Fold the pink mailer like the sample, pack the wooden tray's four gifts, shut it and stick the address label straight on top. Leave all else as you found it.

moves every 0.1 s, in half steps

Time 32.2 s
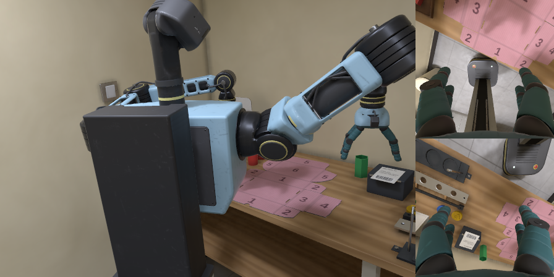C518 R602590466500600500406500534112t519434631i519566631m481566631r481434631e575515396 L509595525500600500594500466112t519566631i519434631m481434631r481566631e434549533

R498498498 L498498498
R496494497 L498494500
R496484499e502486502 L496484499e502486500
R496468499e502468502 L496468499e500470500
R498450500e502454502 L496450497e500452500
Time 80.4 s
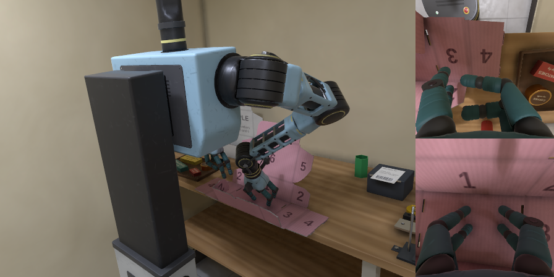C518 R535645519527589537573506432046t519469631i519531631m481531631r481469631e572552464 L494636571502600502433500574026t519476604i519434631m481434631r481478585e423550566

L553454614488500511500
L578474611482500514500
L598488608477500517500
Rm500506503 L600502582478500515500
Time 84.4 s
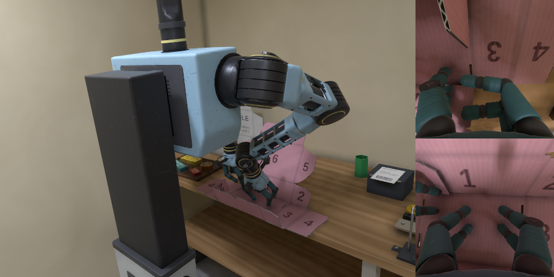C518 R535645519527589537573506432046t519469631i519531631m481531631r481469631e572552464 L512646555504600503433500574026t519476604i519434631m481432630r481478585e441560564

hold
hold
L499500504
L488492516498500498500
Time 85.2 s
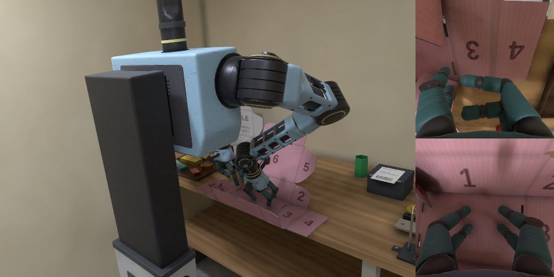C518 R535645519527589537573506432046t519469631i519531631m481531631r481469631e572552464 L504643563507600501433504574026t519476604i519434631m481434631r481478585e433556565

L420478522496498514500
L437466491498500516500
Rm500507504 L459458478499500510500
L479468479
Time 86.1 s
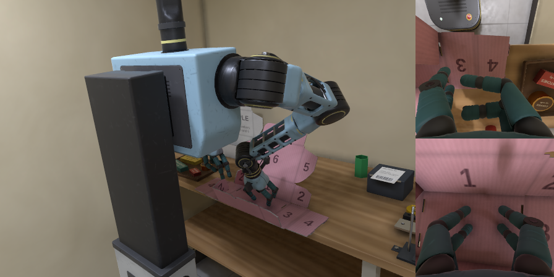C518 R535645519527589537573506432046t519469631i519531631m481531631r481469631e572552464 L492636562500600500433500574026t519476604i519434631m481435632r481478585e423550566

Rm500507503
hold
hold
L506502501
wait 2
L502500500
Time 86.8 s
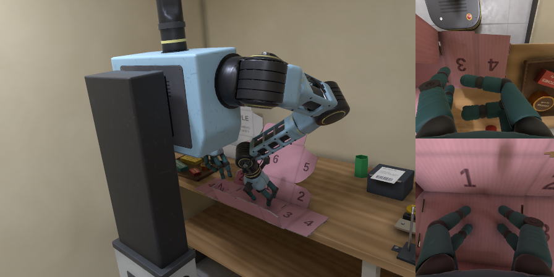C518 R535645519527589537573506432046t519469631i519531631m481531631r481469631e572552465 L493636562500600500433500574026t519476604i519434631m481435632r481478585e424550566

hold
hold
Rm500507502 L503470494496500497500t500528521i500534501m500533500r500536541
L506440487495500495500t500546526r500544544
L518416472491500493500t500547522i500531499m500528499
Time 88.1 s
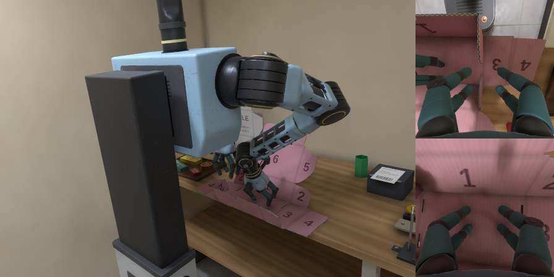C518 R535645519527589537573506432046t519469631i519531631m481531631r481469631e572552464 L506632545505600494433507574042t519529631i519470631m481471631r481528631e433553567

L500530502
hold
hold
hold
L506510497509500495500t500495500i500505500m500505500r500495500
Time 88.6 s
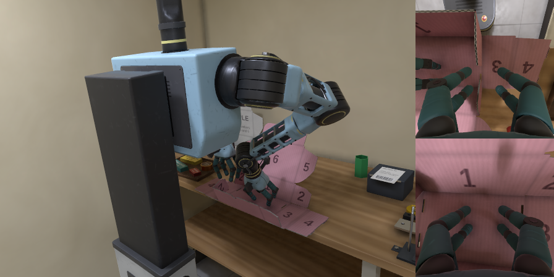C518 R535645519527589537573506432046t519469631i519531631m481531631r481469631e572552464 L506634545505600494433507574042t519529631i519470631m481471631r481528631e433554567

Rm500508504 L509522493517500490500
L512532487526500485500i500506500m500505500r500495500
L512536485530498484500t500496500i500506500m500505500r500495500
L512530485526498485500t500496500i500506500m500505500r500495500
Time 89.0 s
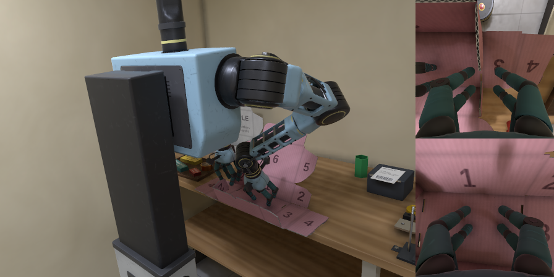C518 R535645519527589537573506432046t519469631i519531631m481531631r481469631e572552464 L507638544511599507433503574031t519523631i519477631m481476631r481523631e434557565

L512522487518500488500t500496500i500506500m500505500r500495500
Lt500496500i500506500m500505500r500495500
Rm500508503 L505506497505500497500t500496500i500506500m500505500r500495500
Lt500496500i500506500m500505500r500495500
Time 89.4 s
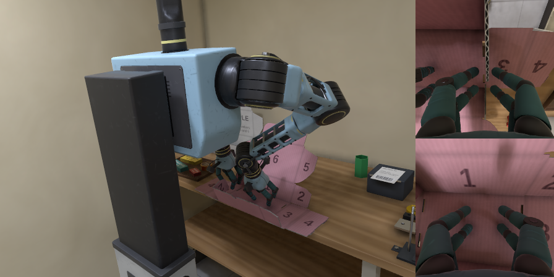C518 R535645519527589537573506432046t519469631i519531631m481531632r481469631e572552465 L508641543517598514433500574019t519518631i519483631m481482631r481517631e435559564

Lt500496500i500506500m500505500r500495500
Lt500496500i500506500m500505500r500495500
Lt500496500i500506500m500505500r500495500
Lt500496500i500506500m500505500r500495500
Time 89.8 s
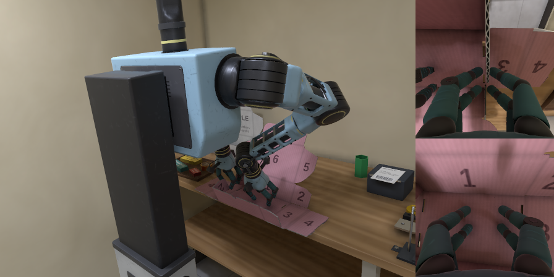C518 R535645519527589537573506432046t519469631i519531631m481531631r481469631e572552465 L508641543517597515433500574007t519513631i519490631m481488631r481512631e435560564

Lt500496500i500506500m500505500r500495500
Rm500508502 Lt500496500m500505500r500495500
Lt500498500i500501499m500505500r500495500
Lt500496498i500508496m500506497r500494497
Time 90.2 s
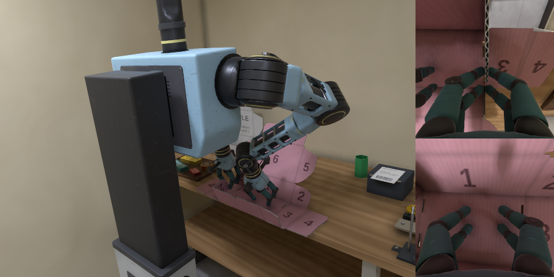C518 R535645519527589537573506432046t519469631i519531631m481531631r481469631e572552464 L508641543517597515433500574001t519510631i519494632m481492632r481508632e435560564

Rm500508503 L504504501498500502500t500489494i500520489m500518490r500482490
Rm500508503 L506512497493500509500t500482489i500530480m500528481r500472481
L509522493486500516500t500480489i500531478m500530479r500470479
L511530491479500523500i500530479m500529480
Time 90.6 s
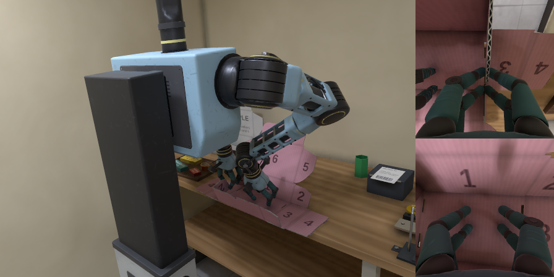C518 R535645519527589538573506432046t519469631i519531631m481531631r481469631e572552464 L509642542512599511433500574000t518509630i519496630m481493630r481505630e437560564

L511538491476500527500t500481490
L509546493479500523500i500530479r500472481
L502550498485500518500
Rm500510503 L495552505
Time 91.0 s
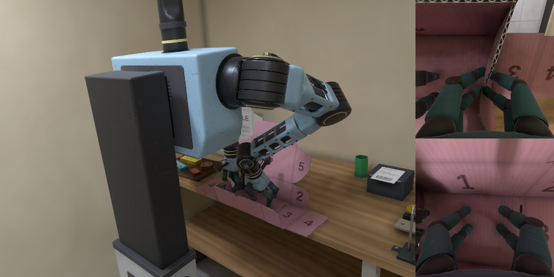C518 R535645518527588538573507432046t519469631i519531631m481528631r481469631e572552464 L512645539502600500433501574000t517508629i519495631m481489631r481502628e443562563

Rm500511503 L488548511497500506500
Rm500512503 L486542512r500476484
Rm500513503 L484532514
Rm500514503
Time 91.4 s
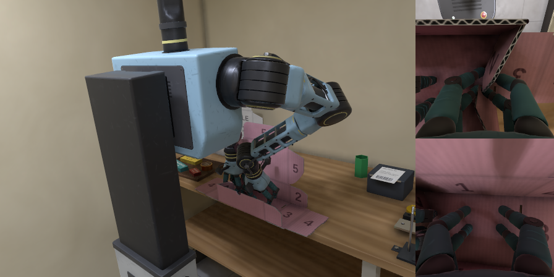C518 R535645518527588538573507432046t519469631i519531631m481529631r481469631e572553464 L512648539502600499433502575000t516506629i519494631m481487632r481501627e444563562

Rm500514503
Rm500514503
Rm500515503
L499502506500500500500
Rm500515503
Rm500516503 L499504506
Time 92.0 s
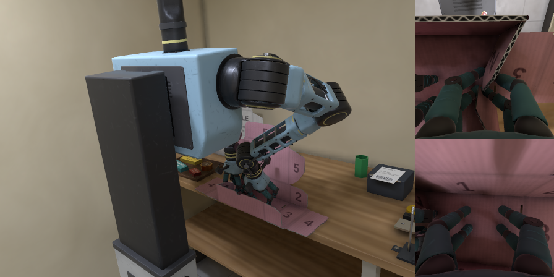C518 R535645518527588538573507432046t519469631i519531631m481530631r481469631e572553464 L512647539503600499433503574000t516507629i519494631m481487632r481501627e444563562

hold
hold
hold
L502502502500500500500
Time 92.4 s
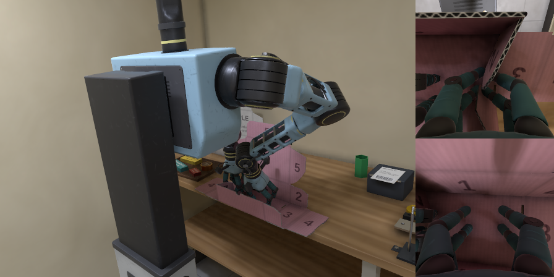C518 R535645519527588538573507432046t519469631i519531631m481531631r481469631e572552465 L512647539503600499433503575000t516507629i519494631m481487632r481501628e444563562

hold
hold
Rm500513503
hold
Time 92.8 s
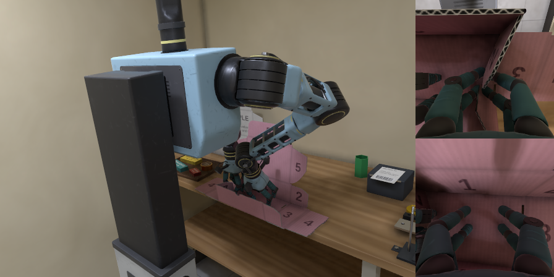C518 R535645519527589538573506432046t519469631i519531631m481532631r481469631e572552465 L512647539504600499433503574000t517507629i519494631m481488631r481502628e444563562

Rm500512503 L504502501
L504502501500500500500
hold
Li500531478
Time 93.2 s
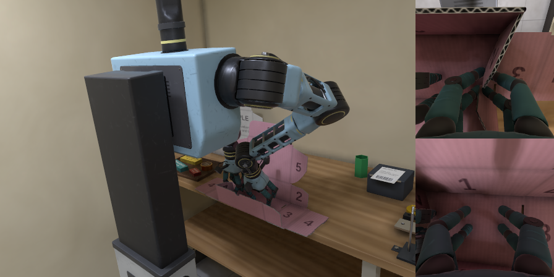C518 R535645519527589538573506432046t519469631i519531631m481532631r481469631e572552465 L512646539504600499433503574000t517507629i519495631m481488631r481502628e444563562

Lt501487493i500525484m500528485r500480487
Rm500511503 Lt501495498i500510495m500511496r500492496
Lt500502500i500498500m500499500r500501500
Lt500503500i500496500m500497500r500503500
Lt500505500i500495500m500495499r500505500
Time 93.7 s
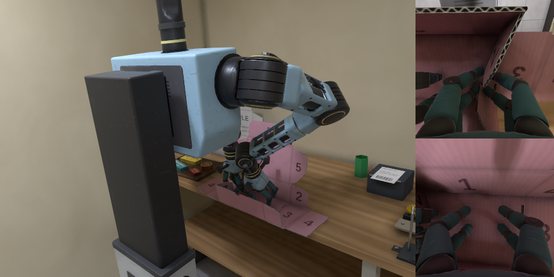C518 R535645519527589537573506432046t519469631i519531631m481532631r481469631e572552465 L512646539504600499433503574001t517510629i519492631m481486632r481504628e444563562

Lt501517501i500480499m500486499r500520501
Lt501520502i500479500m500482499r500528502
Lt501515501i500484500m500488500r500521502
Rm500511502 Lt501505501m500495500r500510501
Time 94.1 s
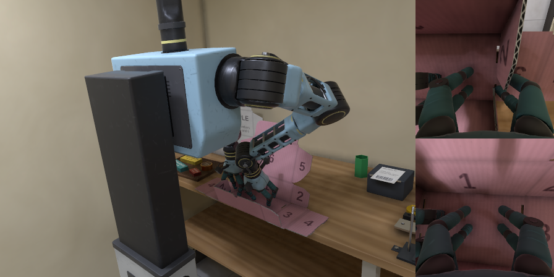C518 R535645519527589537573506432046t519469631i519531631m481531631r481469631e572552464 L512647539504600499433503575041t518529631i519473631m481470631r481528631e444563562

hold
L500502500t501500500m500501500
L493512505499500504500
L486520510501498508500
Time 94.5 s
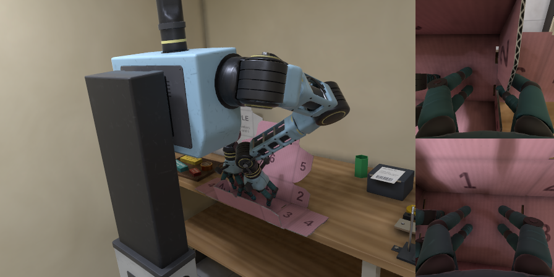C518 R535645519527589537573506432046t519469631i519531631m481532631r481469631e572552465 L512647539503600499433503574042t519529631i519471631m481471631r481529631e444563562

Rm500510503 L484504516
L484478516
L483456518
L486442516
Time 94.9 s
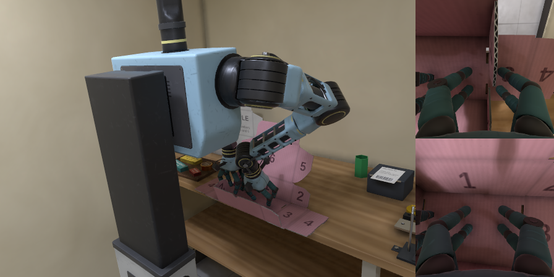C518 R535645519527589537573506432046t519469631i519531631m481532631r481469631e572552464 L509644542501600500433501574042t519529631i519471631m481471631r481529631e442561563

L487440518
Rm500510503 L490444517500500502500
L494462511
hold
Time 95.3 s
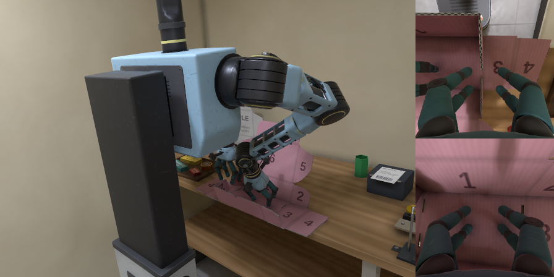C518 R535645519527589537573506432046t519469631i519531631m481532631r481469631e572552464 L507635544500600500433501574042t519529631i519471631m481471631r481529631e438557566

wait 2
Rm500509503
hold
L502508498503500496500t500495500i500505500m500505500r500496500
L505520495510500489500
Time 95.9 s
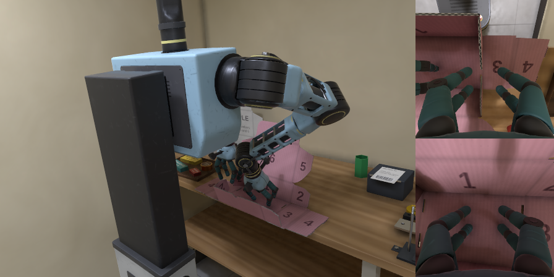C518 R535645519527589537573506432046t519469631i519531631m481531631r481469631e572552464 L507635544501600500433500574040t519528631i519472631m481472631r481528631e437557566

L507536491519500482500t500495500i500506500m500506500r500495500
L510546487524500475500t500495500i500506500m500506500r500496500
L510546487524500475500t500495500i500506500m500506500r500496500
L505530493t500495500i500506500m500506500r500496500
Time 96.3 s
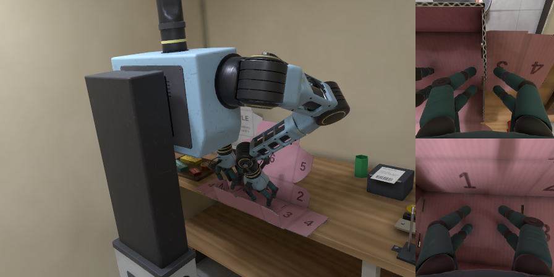C518 R535645519527589537573506432046t519469631i519531631m481531631r481469631e572552464 L508641543512599511433500574026t519521631i519479631m481479631r481523631e436560564

L503516496507500491500t500495500i500506500m500506500r500496500
Rm500509504 Lt500495500i500506500m500506500r500496500
Lt500495500i500506500m500506500r500496500
Lt500495500i500506500m500506500r500496500
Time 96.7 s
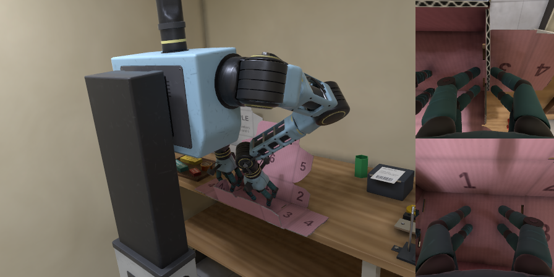C518 R535645519527589537573506432046t519469631i519531631m481531631r481469631e572552464 L508643543516598514433500574013t519515631i519486631m481485631r481519631e435561563

Rm500509503 Lt500495500i500506500m500506500r500496500
Lt500495500i500506500m500506500r500496500
Lt500495500i500506500m500506500r500496500
Lt500495500i500505500m500505500r500499500
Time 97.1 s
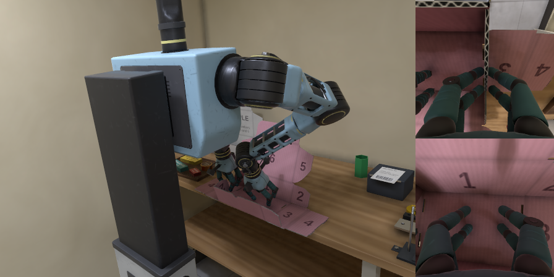C518 R535645519527589537573506432046t519469631i519531631m481531632r481469631e572552465 L508643543516598514433500574001t519510631i519492632m481492631r481514631e435561563

Lt500498499i500505498m500504498r500497499
Lt500490495i500517491m500515492r500485494
Rm500509502 Lt500483490i500528482m500525484r500474486
Lt500480488i500531478m500527481r500472483
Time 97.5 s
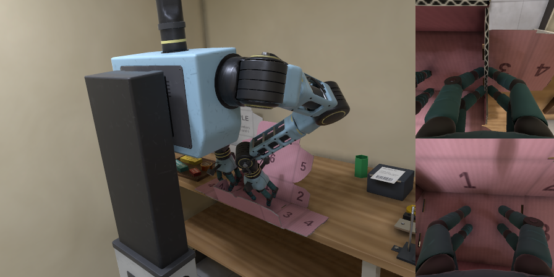C518 R535645519527589537573506432046t519469631i519531631m481531632r481469631e572552465 L508643543516598514433500574000t519508630i519494631m481497630r481511630e435561563

L504504499497500504500
L509510495488500513500
L511518491481500522500r500474484
L515524490474500529500
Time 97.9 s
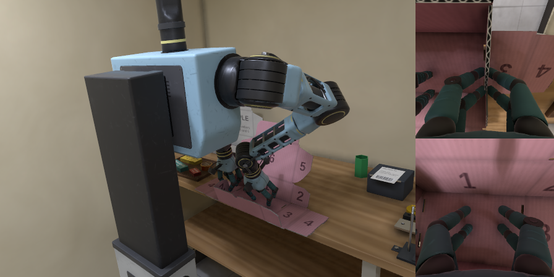C518 R535645519527589538573506432046t519469631i519531631m481532631r481469631e572552465 L508644542511599510433500574000t519507630i519495631m481497629r481510629e437561563

L515530490476500527500
L509534495483500518500
L504536501
L497538506
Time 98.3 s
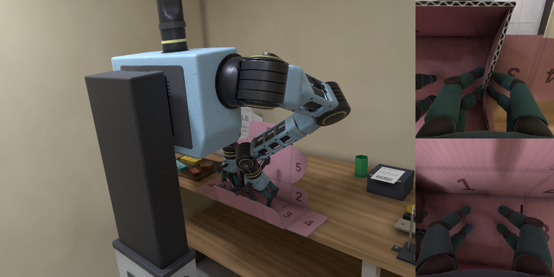C518 R535645518527588538573507432046t519469631i519531631m481530631r481469631e572552464 L511647539501600500433500574000t517507629i519494631m481496629r481509628e443563562

L495534507500500502500
L493528509
Rm500511503
hold
Rm500512503
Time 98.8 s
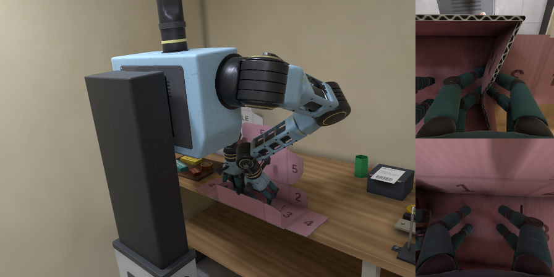C518 R535645518527588538573507432046t519469631i519531631m481529631r481469631e572552464 L511648539501600500432501574000t517506629i519494630m481496630r481509628e444564562

hold
R505522505
R501508504m500513503
R496488501506500501500
R498454484503500506500
R503418464500500514500m500511501 L490522511
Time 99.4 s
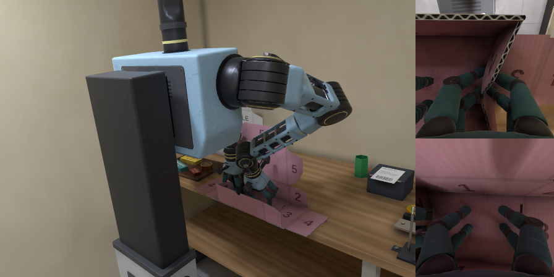C518 R534643518526588539573508432046t519469631i519531631m481538634r481469631e573552464 L511648539500600499433501574000t517506629i519494630m481496630r481509628e444564562

R507388448495500522500m500497499 Le504498501
R508382443493500525500m500491498
R524406439489502521500m500491498e561420425
R547442434482502516500m500494498
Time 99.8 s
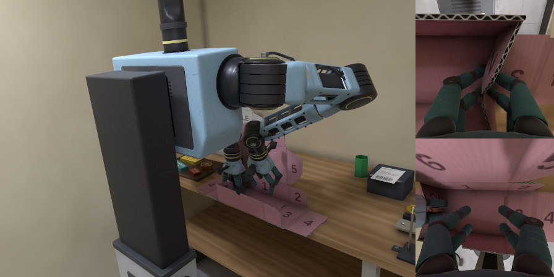C518 R536625508515592537571516432046t519469631i519531631m481534632r481469631e585539453 L511648539500600499433501574000t517506629i519494630m481496630r481509628e444563562

R570476427477504509500
R586496419471504504500
R592504416469506502500
R594504414469506502500e524480396
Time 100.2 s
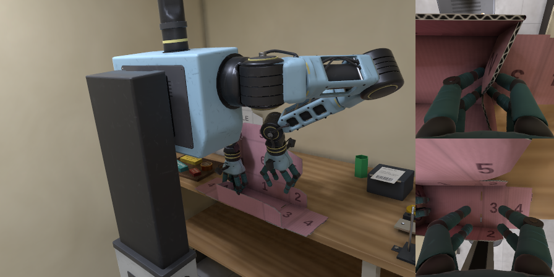C518 R549623495512596524569509429046t519469631i519531631m481531631r481469631e591531439 L511648539500600499433501574000t517506629i519494630m481496630r481509628e444563562

R600506419469506506500e518500381
R607510424470504510500e509502386
R598514445476502511500e502508409
R581516467482500512500e499512435
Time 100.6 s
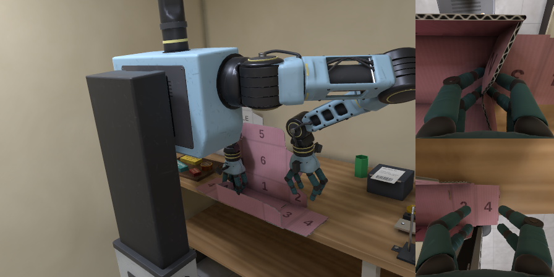C518 R565624482507599508567501426046t519469631i519531631m481531631r481469631e593531421 L511648539500600499433501574000t517506629i519494630m481496630r481509628e444563562

R548512486
hold
R508502501
hold
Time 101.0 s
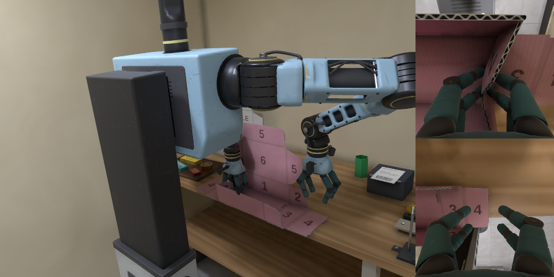C518 R572626479504600504568501426046t519469631i519531631m481531631r481469631e593533416 L511648539500600499433501574000t517506629i519494630m481496630r481509628e444563562

hold
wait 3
R495500505
hold
R495500505
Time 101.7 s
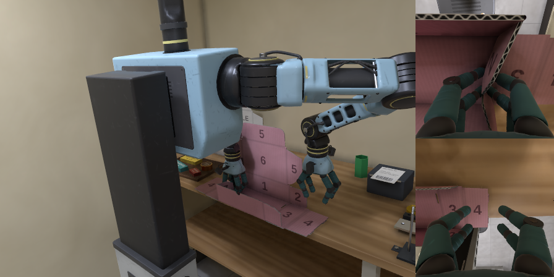C518 R572626480504600504568500426046t519469631i519531631m481531631r481469631e593533416 L511648539500600499433501574000t517506629i519494630m481496630r481509628e444563562

hold
hold
hold
Rt500485500i500492501m500492501r500486501
Rt500480500i500486497m500487498r500486500
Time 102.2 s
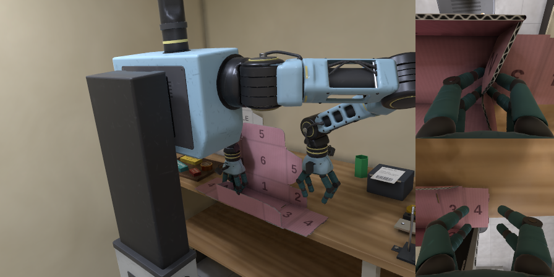C518 R572626480504600504568500426050t519462632i519528632m481528631r481464632e593533417 L511648539500600499433501574000t517506629i519494630m481496630r481509628e444563562

Rt500484501i500486497m500486497r500489500
Rt500489501i500486497m500486497r500492501
Rt500492501i500487496m500487496r500495501
Rt500491500i500487495m500487495r500495501
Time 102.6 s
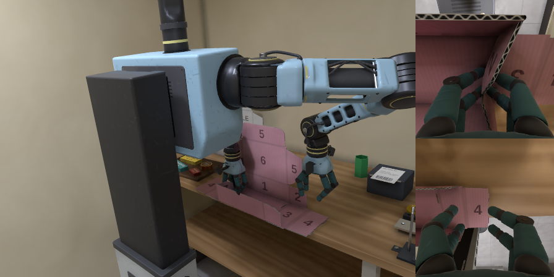C518 R572626480504600504568500426050t519445633i519511628m481512628r481453632e593533417 L511648539500600499433501574000t517506629i519494630m481496630r481509628e444563562

Rt500490499i500487494m500487494r500495500
Rt500490498i500488494m500488494r500495500
Ri500488493m500488493r500495500
Ri500489492m500489492r500495500
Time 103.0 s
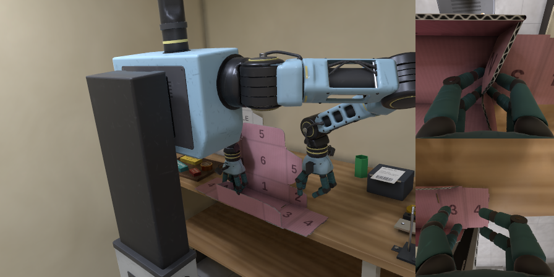C518 R572626480504600504568500426046t519435631i519497620m481497620r481448633e593533417 L511648539500600499433501574000t517506629i519494630m481496630r481509628e444563562

Rt500499500i500489492m500489492r500495500
Ri500490492m500490492r500495500
Ri500490491m500490491r500495500
Ri500491491m500491491r500495500
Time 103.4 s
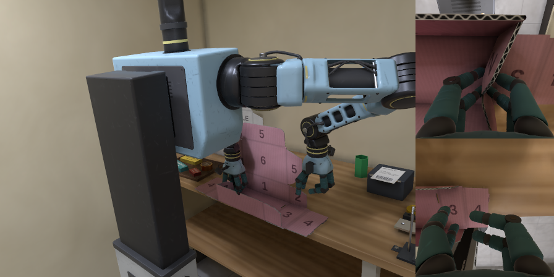C518 R572626480504600504568500426035t519434631i519485611m481486611r481442633e593533417 L511648539500600499433501574000t517506629i519494630m481496630r481509628e444563562

R508508513495500503500i500494492m500493491r500495499
R528522530491500509500i500496494m500495493r500495499
R553528556490500511500i500498495m500497494r500494499
R580520579497500510500i500498495m500498495
